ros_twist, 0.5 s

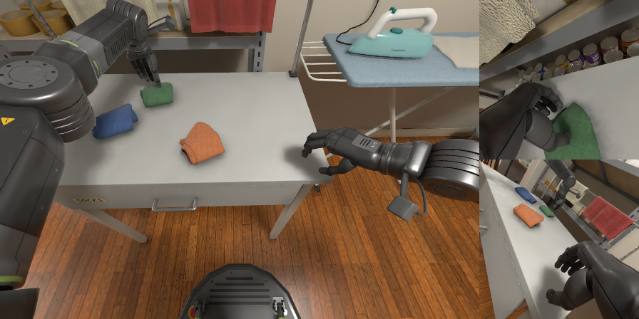R 409 -184 878, 28 27 -92, 65 65 39, 40, tips 15 19 125, 21 74 125, 4 75 125, -13 75 122, -27 77 109. L 762 290 869, -10 -6 -99, -87 -48 12, 42, tips 15 -18 124, 21 -76 125, 4 -75 125, -13 -76 122, -28 -78 109. Base. Head 0 46. Camera 154 -1 1252, 57 0 -82, 0 -100 0

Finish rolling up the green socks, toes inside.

right_twist: {linear: {x: 0.001, y: -0.001, z: 0.000}, angular: {x: 0.00, y: 0.00, z: 0.00}}
right_gripper: {position: 0.040}
right_thumb: {thumb_x: 0.000, thumb_y: 0.000, thumb_z: 0.000}
right_index: {index_x: 0.000, index_y: 0.000, index_z: 0.000}
right_middle: {middle_x: 0.000, middle_y: 0.000, middle_z: 0.000}
right_ring: {ring_x: 0.000, ring_y: 0.000, ring_z: 0.000}
right_little: {little_x: 0.000, little_y: 0.000, little_z: 0.000}
left_twist: {linear: {x: 0.001, y: 0.000, z: -0.033}, angular: {x: 0.00, y: 0.01, z: 0.00}}
left_gripper: {position: 0.042}
left_thumb: {thumb_x: 0.000, thumb_y: 0.000, thumb_z: 0.000}
left_index: {index_x: 0.000, index_y: 0.000, index_z: 0.000}
left_middle: {middle_x: 0.000, middle_y: 0.000, middle_z: 0.000}
left_ring: {ring_x: 0.000, ring_y: 0.000, ring_z: 0.000}
left_little: {little_x: 0.000, little_y: 0.000, little_z: 0.000}
cmd_vel: {linear: {x: 0.000, y: 0.000}, angular: {z: 0.000}}
head: {pan: 0.00, tilt: 0.00}
